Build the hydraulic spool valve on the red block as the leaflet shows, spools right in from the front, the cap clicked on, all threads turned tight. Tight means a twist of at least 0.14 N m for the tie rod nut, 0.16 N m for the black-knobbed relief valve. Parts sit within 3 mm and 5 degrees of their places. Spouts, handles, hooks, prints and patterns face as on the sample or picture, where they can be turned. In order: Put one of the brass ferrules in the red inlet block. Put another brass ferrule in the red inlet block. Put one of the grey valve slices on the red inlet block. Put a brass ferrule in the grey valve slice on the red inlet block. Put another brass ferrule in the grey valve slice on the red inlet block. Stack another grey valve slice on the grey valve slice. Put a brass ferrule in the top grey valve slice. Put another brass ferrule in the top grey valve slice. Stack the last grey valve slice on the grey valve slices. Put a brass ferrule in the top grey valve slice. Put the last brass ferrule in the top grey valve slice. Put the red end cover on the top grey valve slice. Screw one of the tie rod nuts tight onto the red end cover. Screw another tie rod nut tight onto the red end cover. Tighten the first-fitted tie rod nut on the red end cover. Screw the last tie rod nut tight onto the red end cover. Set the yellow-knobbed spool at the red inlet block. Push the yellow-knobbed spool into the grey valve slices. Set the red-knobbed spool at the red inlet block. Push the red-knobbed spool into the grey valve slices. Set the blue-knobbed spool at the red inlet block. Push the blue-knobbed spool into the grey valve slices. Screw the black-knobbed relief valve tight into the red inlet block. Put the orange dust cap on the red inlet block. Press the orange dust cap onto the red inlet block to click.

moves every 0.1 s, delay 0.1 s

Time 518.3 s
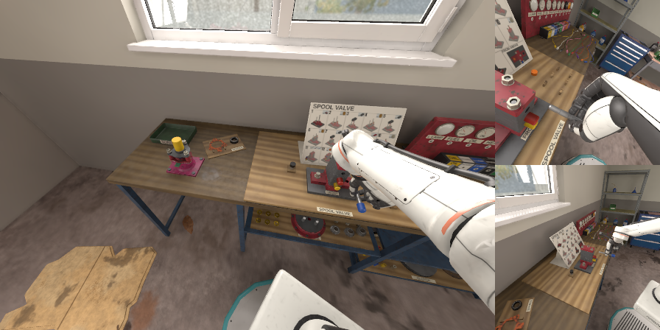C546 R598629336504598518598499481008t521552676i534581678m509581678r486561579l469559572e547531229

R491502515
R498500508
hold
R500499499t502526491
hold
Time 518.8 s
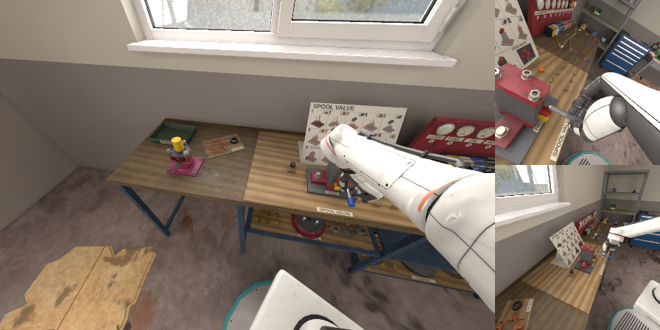C547 R594630341503599517598500481008t521552676i534581678m509581678r486561579l469559572e548531235

hold
hold
R502500504500501500500
R503500508
R503500509500501500500
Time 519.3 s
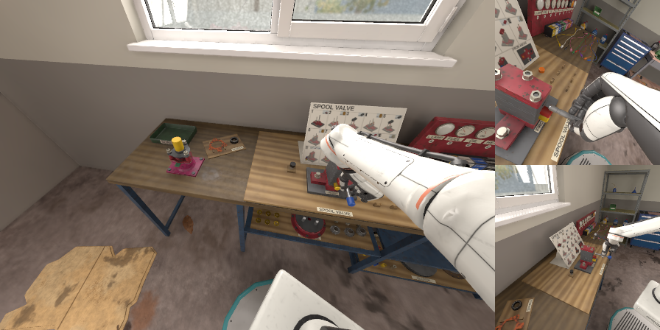C547 R594630342503599517598501481008t521552676i534581678m509581678r486561579l469559572e548531236

R503500507501501500500
R502499506
R502499505
R501499504
R501499504
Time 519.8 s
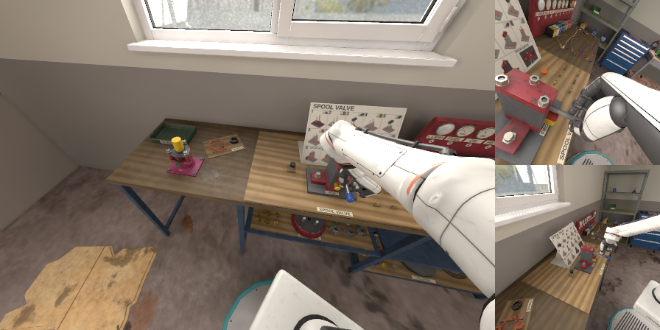C547 R595631346503598517598501479008t520552676i534581678m509581678r486561579l469559572e548532240

hold
hold
hold
R502499507
R503499512
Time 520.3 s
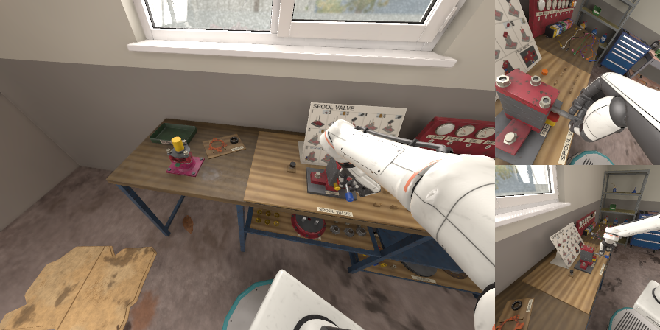C546 R595630347503598517598501479008t520552676i533581678m509581678r486561579l469559572e549532242

R503499516
R503498516
R503498515
R503499513
R502499508
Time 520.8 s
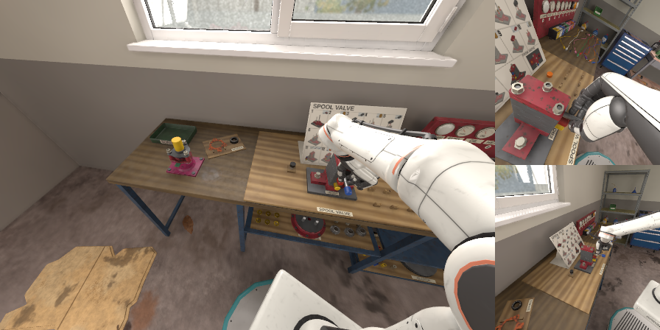C547 R597630354503599517598501479008t520552676i533581678m509581678r486561579l469559572e550533248

hold
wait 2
R501499501t502513496i499493498m500493497
Rt501500500i500499500m500499500
Rt500499500i500501500m500501500
Rt500499500i500502500m500502500
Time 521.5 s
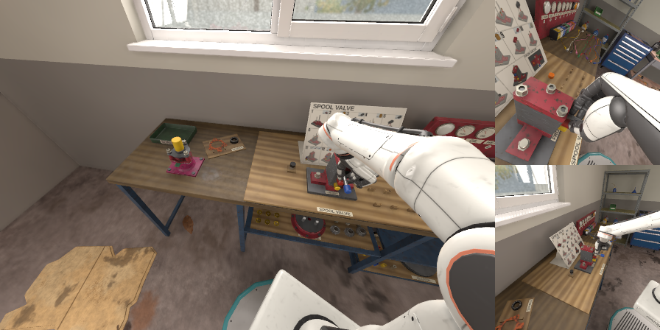C547 R597630356503598517598501479009t520551677i534581678m509582678r486561579l469559572e550533250

Rt500499500i500502500m500502500
Rt500498500i500503500m500503500
Rt500497500i500503500
Rr500500501l500500501
Rt501499500r500499502l500499502
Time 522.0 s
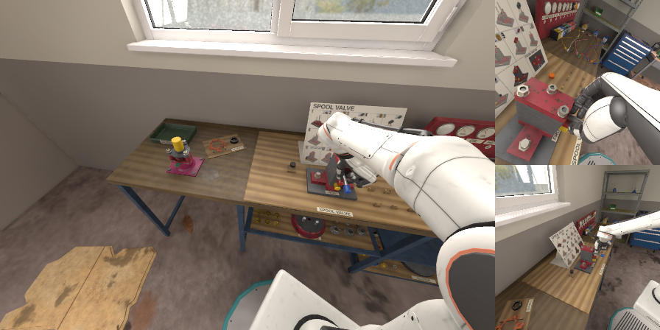C547 R597630356503598518598501480016t520548677i534585678m509585678r486561579l469559572e550533250

Rr500497509l501497507
R500495497t501496500i500504500m500504500r500498506l501498504
R499488495t501495500i500505500m500505500r500496506l501498507
R497483490r500498505l501499506
R494482484l501499506
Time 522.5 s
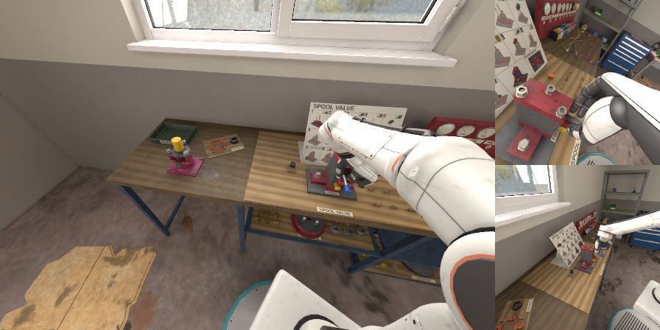C547 R597628355503598518598501480024t521543677i534589678m509589678r486558587l469556579e550533248

R490487475r500500503
R485495466r500501502
R482500461r500501502
R482502461
R485506469
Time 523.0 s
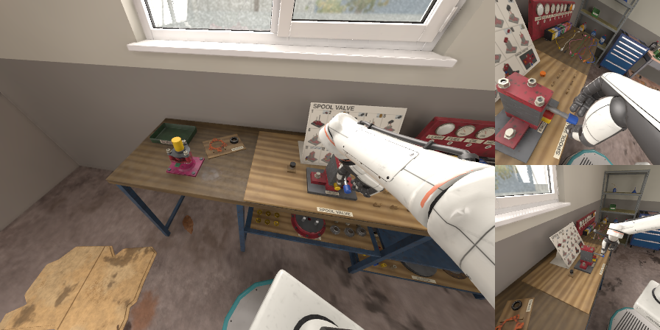C547 R591623341503598518598500480028t521542677i534591678m509591678r486557593l470555585e548531233

R491513482
R497517494
R500515501
R502509505
R502504508
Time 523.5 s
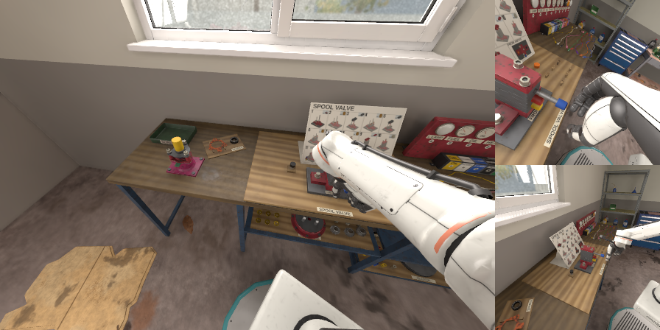C547 R586629333503598518598500480028t521542677i534591678m509591678r486557593l470555585e547531227

R503501512
R504500515
R504499519
R504499522i501502500
R505499522i502503500
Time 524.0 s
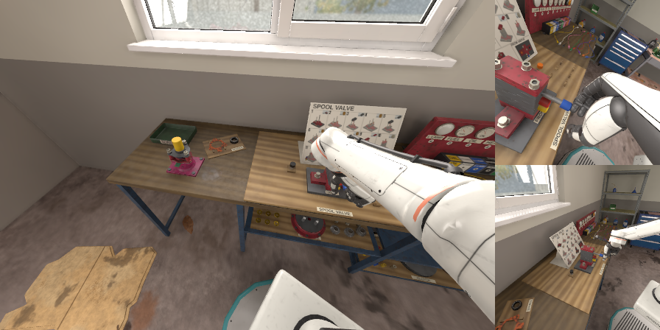C546 R588631340503598517598501479027t521542677i533589678m509591678r486557593l470555585e548531235

R505500522
R504500520i502504501
R504500517
R503500513
R503500511i502504501
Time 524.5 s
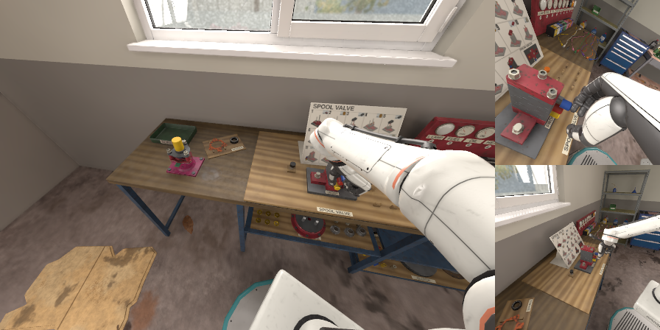C546 R589631349503598517598501479027t521542677i533590677m509591678r486557593l470555585e548532244

R502500509
hold
hold
R500500496i502505502
R497499490t500498500i502507502m500503500
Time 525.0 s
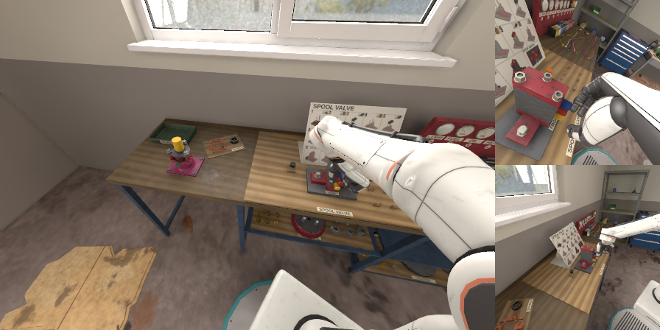C546 R590631352503598517598501478027t521542677i533590677m509591678r486557593l470555585e549532247

R491497488501496500500t500494500i501511501m500506500
R484494491501493500500i499505499
R474490498501489500500i498500499
R467488508502486500500
R467490519503484500500
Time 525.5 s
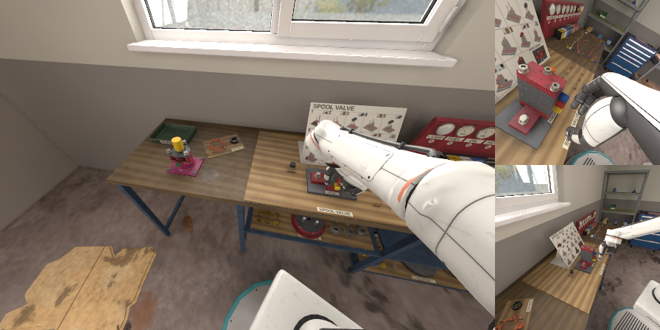C547 R583628348502598519599500489041t521536677i534599678m509597678r486557593l470555585e547531238

R471495529503482500500
R477500535503482501500
R480504538504482502500
R484510538504482502500
R488515538504482502500
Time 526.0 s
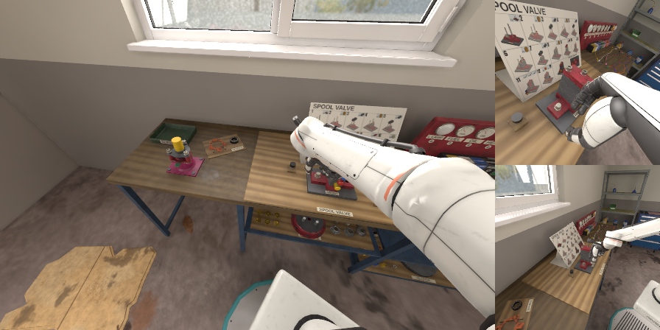C547 R567627364495597523598500521040t521536677i533597678m509597678r486557593l470555585e547532240

R491521538504482502500
R493524538505483502500
R495525538505483502500
R495525537505483502500
R496523533504485502500
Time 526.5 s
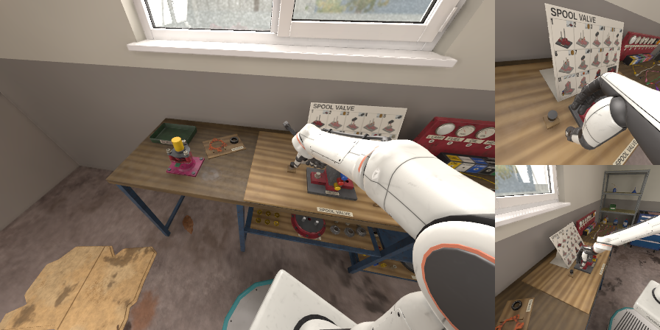C547 R561638385484596525586501552040t521536677i533597678m509597678r486557593l470555585e547534255

R497521526504488502500
R499517516503493501500
R501514505502497500500
R501507500
hold
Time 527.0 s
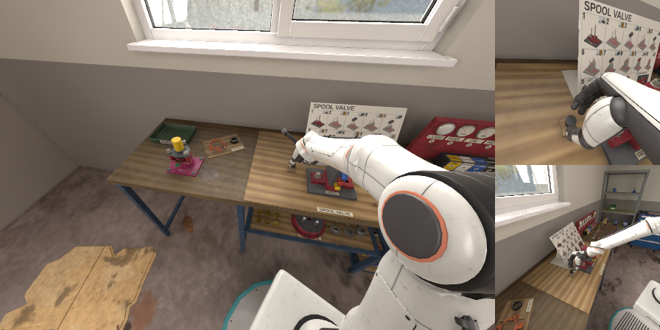C547 R558649397477594525574500567040t521536677i533598678m509597678r486557593l470555585e549538266

R501499499
hold
hold
hold
R499503501
R497507503500500501500
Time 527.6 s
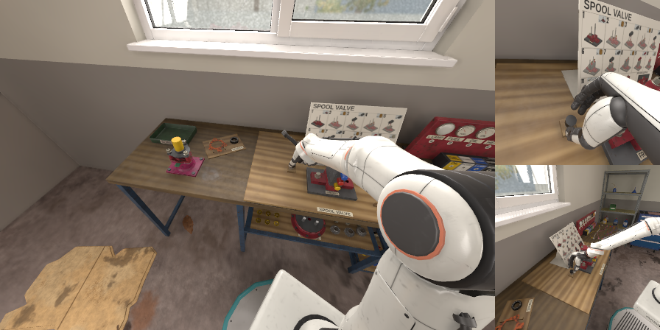C547 R559650398477594525574500567040t521536677i533598678m509597678r486557593l470555585e549538267

R497509503
R499508501
R500507499
R500507499
R501504499
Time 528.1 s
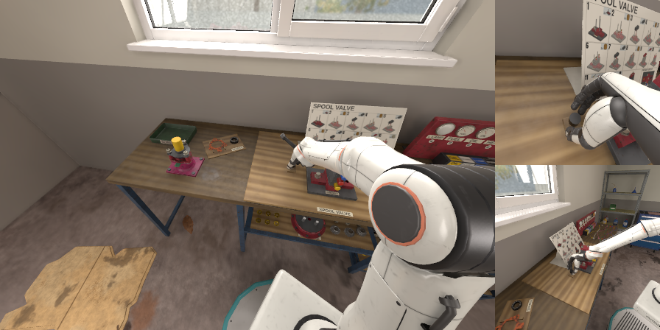C547 R558655399477594525574500567040t521536677i533598678m509597678r486557593l470555585e549540270

hold
hold
Rt500504500i500496500m500496500
Rt500506500i500494500m500494500
Rt500506500i500494500m500494500
Rt500505500i500494500m500494500
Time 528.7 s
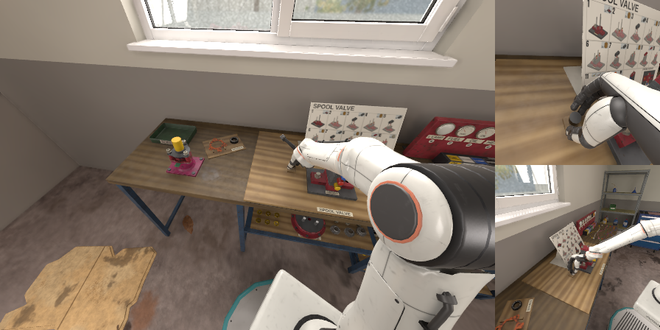C547 R558656399477594525574500567033t521539677i533594678m509593678r486557593l470555585e549540271

Rt500505500i500494500m500494500
Rt500505500i500494500m500498500
Rt500500499i500494500m500500499
Rt500505498i500498499m500496498
Rt501510497i499496498m500493497r500501497l500500497
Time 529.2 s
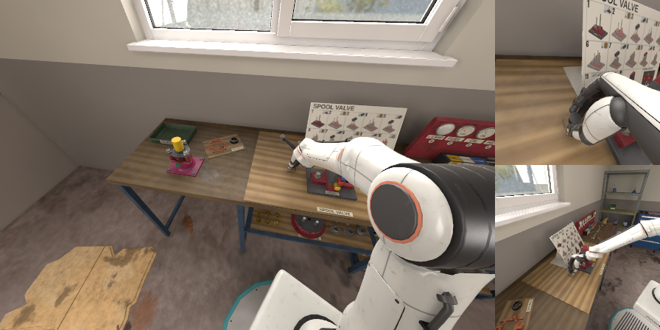C547 R558656399477594525574500567024t521543677i534587679m509589679r486557593l470555585e549540271

Rt501512497m500494498r500500496l501500496
Rt501511498r500500496l501501496
Rr500500496l501501496
Ri499496499r500500496l501501496
Rm500494498r499501496
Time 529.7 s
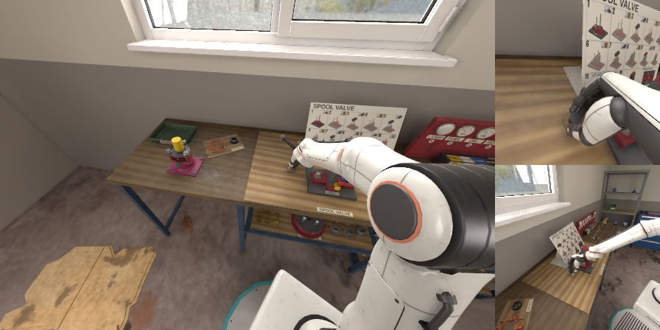C547 R558656399477594525574500567022t521544677i534587678m509588678r486557589l470556580e549540271

Ri499495498r499501496l500501497
R500498498t501511497r500501496l500501497
R500491499r500501496l500501497
R500483499l500501497
R503477501t501512497i499494499m500493498r499502498
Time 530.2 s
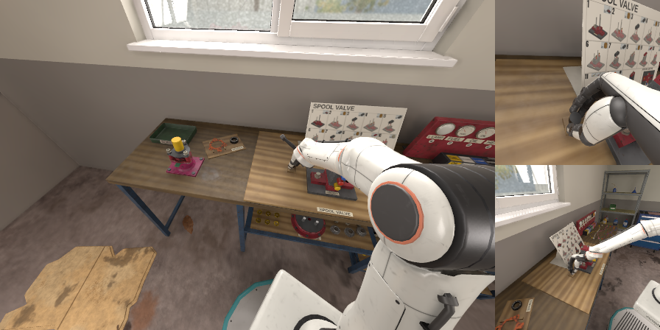C547 R558655399477594525574500567022t522544677i533587678m509588678r486558582l470558574e549540270

R507476503500498500500t501513497r499502498l500501499
R516476508500495500500
R524476513500492500500i499494498r500502499
R527476516500491500500
R528477516501491500500
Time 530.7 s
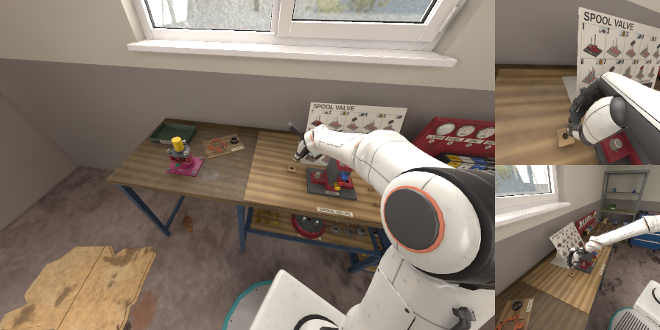C547 R564643403475594524570500572022t522544677i533587678m509588679r486560580l469559572e551539268

R528478516501491500500
R530477517500490500500
R532474518500489500500
R536473518501488500500
R539474517501488500500
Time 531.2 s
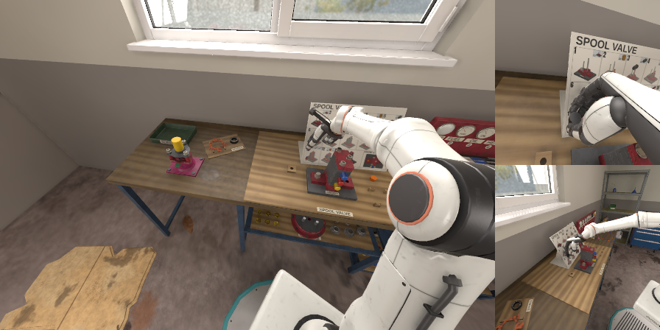C547 R579631413471594518555501583022t522544677i533587678m509588679r486561580l469559572e559543274

R542477511501488500500
R544481503501487500500
R546488494501487500500
R547493486501487500500
R544500478501487501500
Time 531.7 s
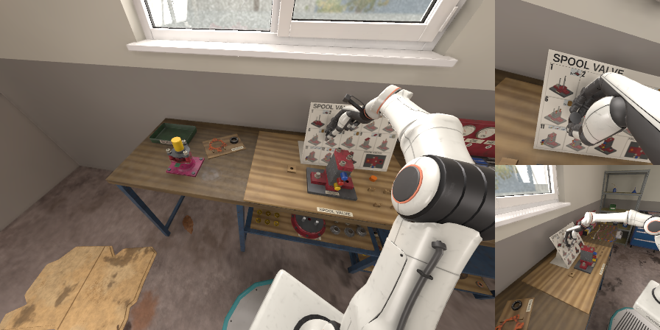C547 R601620417468594511534501594022t522544677i533587678m509588679r486561580l469559572e572552283

R537506471501488501500
R529514466500488500500
R521519461500487500500
R517523458499487500500
R515525456499487500500
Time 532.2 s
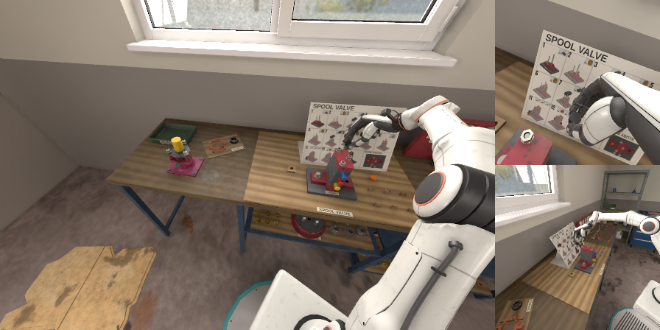C547 R619625401466594504510500599022t522544677i533587678m509588679r486561580l469559572e583556281

R513526455499487501500
R513526455499487501500
R510524461499488500500
R504521470499490500500
R495516482498494500500
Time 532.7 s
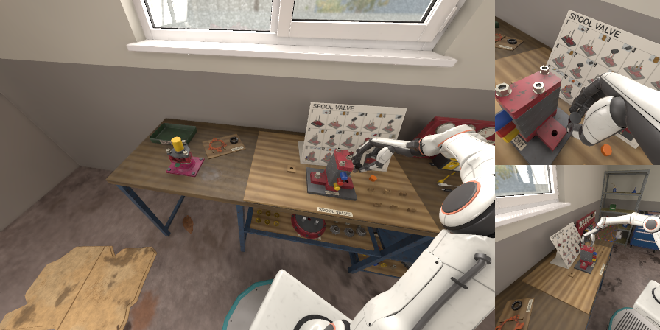C547 R627639379466594497487499599022t522544677i533587678m509588679r486561580l469559572e589555276

R489511493498497500500
R489505499
R494502500
hold
hold
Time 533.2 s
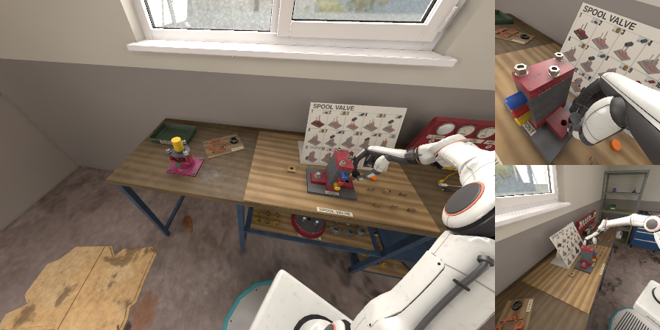C547 R624645374466594493481500598022t522544677i533587678m509588679r486561580l469559572e589555275

R495501498
R489503498500500499500
R486503498500500498500
R487503498500500498500
R491504498
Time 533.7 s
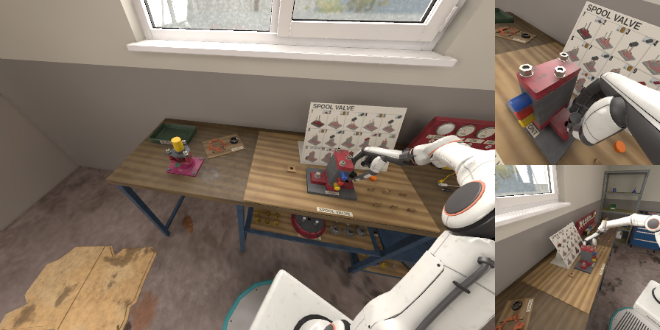C547 R620646374467594493481501598022t522544677i533587678m509588679r486561580l469559572e587553274

R496505499
R499505500
R500506500501501500500
R500505499500508500500
R500505498500516500500
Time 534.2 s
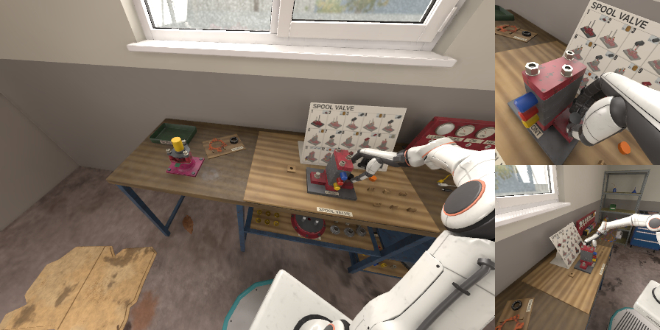C547 R618648374468595494482500598022t523543677i533585678m509586678r486561580l469559572e585552274

R499505498500519499500
R499504497500520499500t499515496i500496499
R498504497500519499500
R498504497500519500500
R498504498500520500500
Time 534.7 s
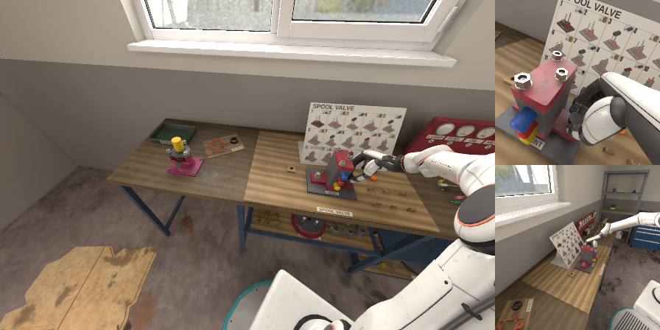C547 R618648374468595504515501599022t522543677i534585678m509586678r486561580l469559572e578544267

R498504498500520499500
R498504498500519499500
R498504498500520499500
R497504498500520499500
R497504498499519500500
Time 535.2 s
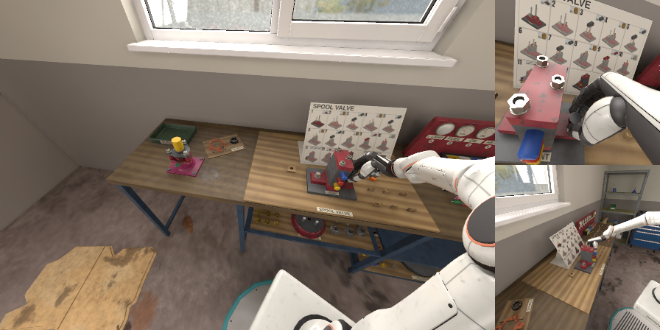C546 R618648373471595516550500587022t522543677i534585678m509586678r486561580l469559572e570539261

R497504499499517500500
R498504499499514500500
R498504499500512499500
R498504500500507499500
hold
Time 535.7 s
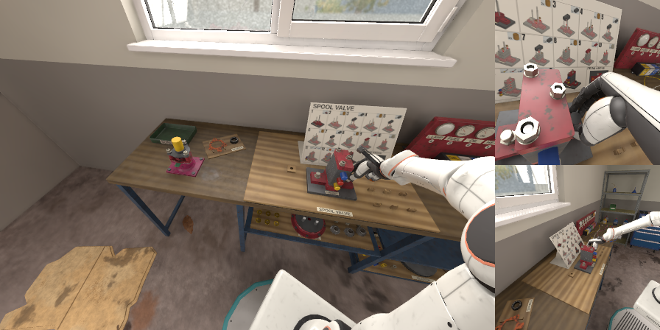C547 R618648373477595523573500568022t521543677i534585678m509587678r486561580l469559572e564536257

hold
hold
Rt501507498i500498499m500497499
Rt500499500i500499500m500499500
Ri500501500m500501500
Rt500499500i500502500m500502500
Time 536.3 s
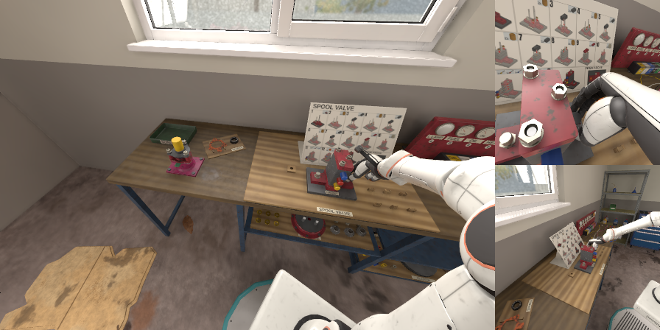C547 R618648373478595524574500567023t521542677i534585678m509587678r486561580l469559572e563536257

Rt500499500i500503500m500502500
Rt500498500i500504500m500503500
Rt500496500i500506500m500506500r500497504l501498503
Rt501498500m500504500r500496505l501496505
Rt501500500r500497509l501497507
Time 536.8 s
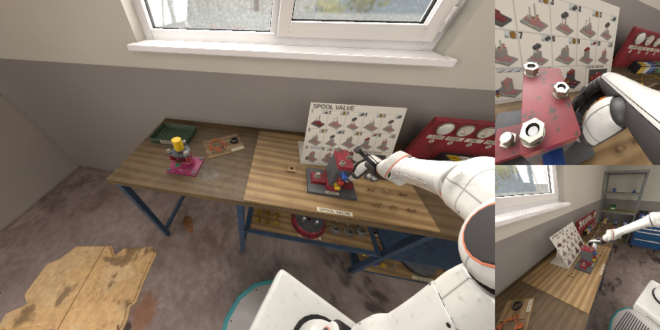C547 R618650373478595523574500567031t521539677i534590678m509592678r486560580l469559573e564536257

Rr500499507l500499504
R501499498500498500500r500500506l501500503
R503498498500494500500r500500503l501500502
R505498498500490500500r500500503l501500502
R507497498500486500500r500500503l500500503
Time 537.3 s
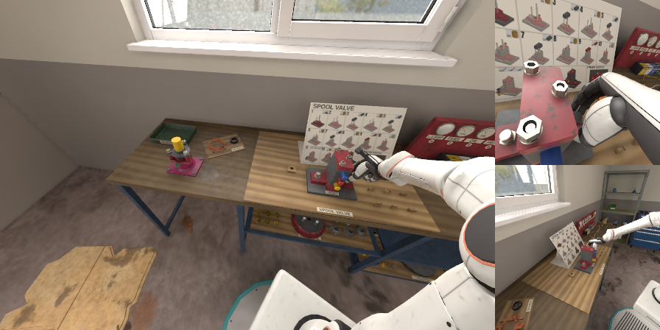C547 R618650373477595522571501570033t521539677i534593678m509594678r486557591l470556581e564537258

R507497497500485500500
R507496497500485500500l500500503
R506497497501486500500
R506497498501488500500
R504498498500492500500
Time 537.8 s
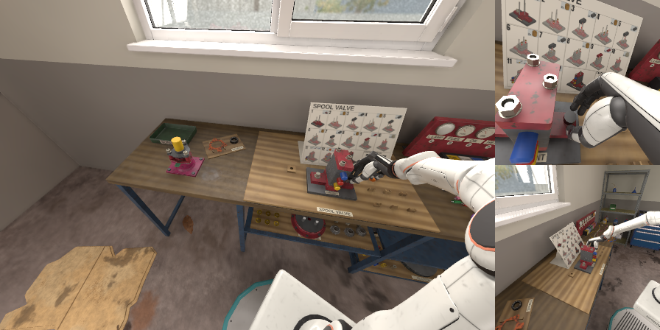C547 R621648372473595515550500587033t521539677i534593678m509594678r486557594l469555585e570539260

hold
hold
hold
hold
R503499505
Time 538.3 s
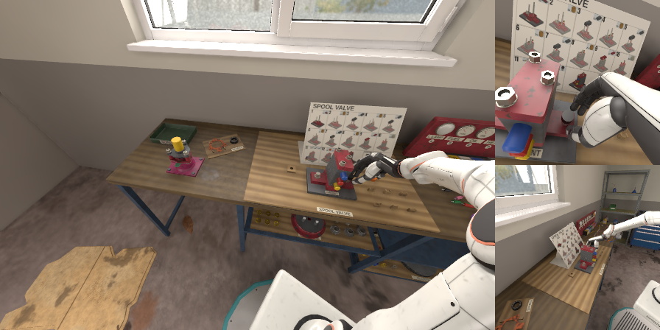C547 R622648371472595513544500590033t521539677i534593678m509594678r486557594l469555585e572540261

R505499510
R499499509
R491499505i499500500
R486499504t502503499
R484499506t505504499
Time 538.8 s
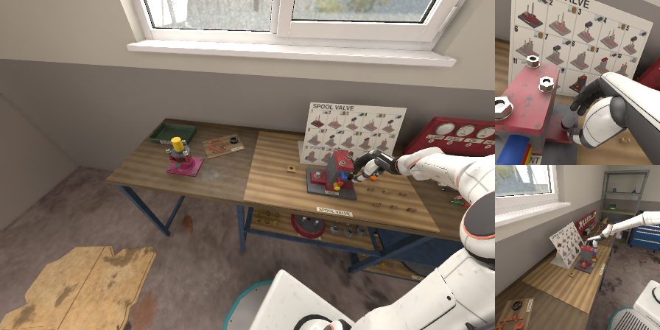C547 R622648375472595513544501590037t517536677i534593678m509594678r486557594l469555585e573541263

R485500509t507506499
R486500508t508510499
R486499494t506513498
R488498480t503512498
R497498479t499502500
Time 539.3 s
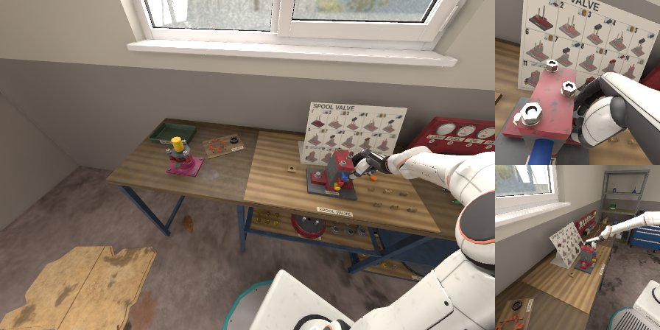C547 R614648375472595513544501590030t524542676i533593678m509594678r486557594l469555585e570540262

R507499488t498497501
R512501491t497495501m499493497
R513500491m498491497
R513499491i500499500m499491497
R513500493m499493498
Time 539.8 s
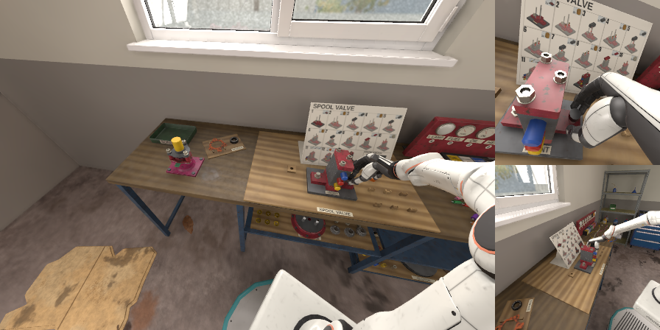C547 R618648370472595514544500590036t522540677i534599679m509594678r486557594l469555585e569538258

R514501506i499492499m500499500
R513501518i499491498m500502501
R502500517i499496499m501503501
R492499508i500501500
R486498505t502502500m500501500
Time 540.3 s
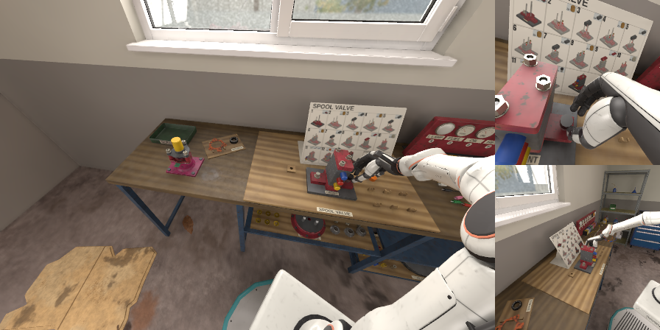C547 R623648375472595513544501590034t518537677i533591677m509593678r486557594l469555585e573541263

R485499506t505503500
R485500508t507506499
R486500507t508510499
R486499495t507512498
R487498481t504511498
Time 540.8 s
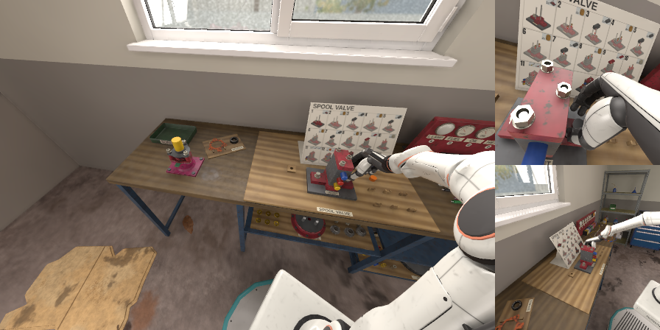C547 R616648377472595513544501590035t523537677i534593678m509593678r486557594l469555585e571540263

R496498480t500503500
R507499487t497498501
R513501491t497496501
R513500491m500492498
R513500491t499498500m500492498
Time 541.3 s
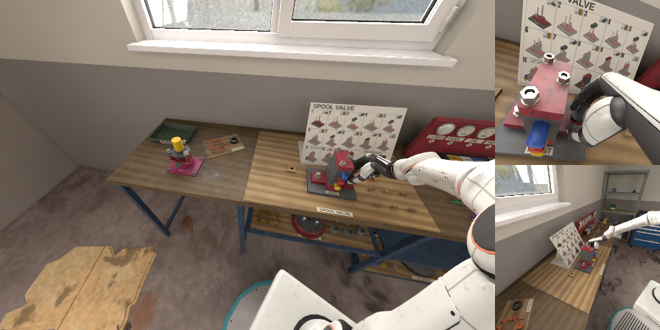C547 R617648370472595514544500590035t522541677i534596678m509597679r486557594l469555585e569538259

R513500493m500494498
R514501506i498493499m500498499
R513501518i498492498m500502500
R503500517m500503501
R492499508i501500500
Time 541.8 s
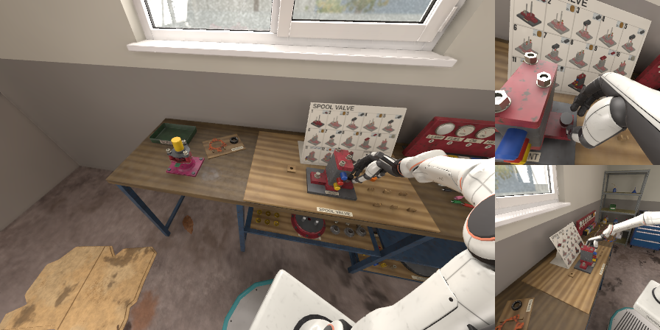C547 R624648374472595513544501590033t521538677i533592677m509592677r486557594l469555585e573541262

R486498505i501502501
R484499506t505503500
R484500508t507506500
R486500507t508510499
R487499495t507512498
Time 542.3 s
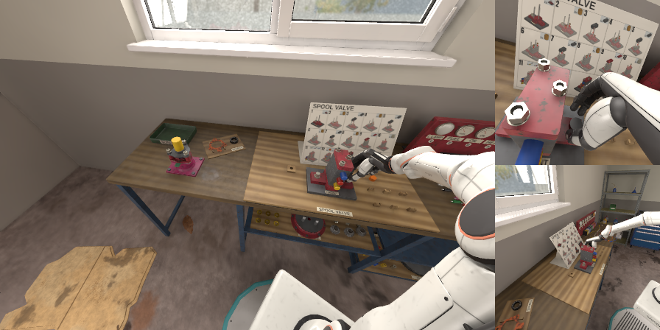C547 R617648377472595513544501590040t520532678i534593678m509594678r486557594l469555585e571540263

R488498481t504511498
R496498479t500503500
R507499487t497498501
R512501491t497496501m499494498
R513500491t498497500m499491498
